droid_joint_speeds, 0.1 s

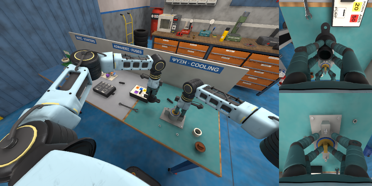R joints 84 10 -98 65 88 -80 -124, 537 -23 971, 0 0 -100, -100 0 0, 28, tips 19 -22 131, 19 22 131, -19 11 128, -19 -11 128. L joints 99 35 -104 84 98 -82 -133, 536 172 1044, 0 1 -100, 100 -1 0, 1, tips 20 7 130, 19 -10 130, -19 -14 130, -19 13 130. Torso joints 790. Base. Head 29 46. Camera 125 39 1491, 61 34 -72, 49 -87 0

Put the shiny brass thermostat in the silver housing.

[0.00, 0.09, -0.01, 0.21, -0.03, 0.01, 0.13, 0.75, 0.000, 0.000, 0.000, 0.000, 0.000, 0.000, 0.000, 0.000, 0.000, 0.000, 0.000, 0.000, 0.00, 0.00, 0.00, 0.01, 0.00, 0.00, 0.01, 1.00, 0.000, 0.000, 0.000, 0.000, 0.000, 0.000, 0.000, 0.000, 0.000, 0.000, 0.000, 0.000, 0.000, 0.000, 0.000, 0.00, 0.00, 0.00]
